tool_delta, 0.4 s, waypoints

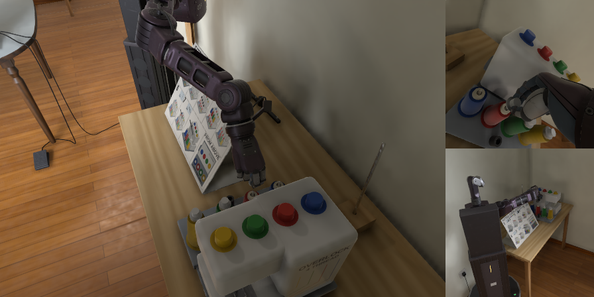R 60 573 458, 4 100 3, 29 2 -96, 10, tips 12 27 104, 19 51 105, 6 48 105, -9 36 47, -18 35 43. Base. Camera 769, -2 72 70, 100 2 0

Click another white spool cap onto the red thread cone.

R495504517498495500490t501513496i499492497m500494497r500500500l501499501 B500500500
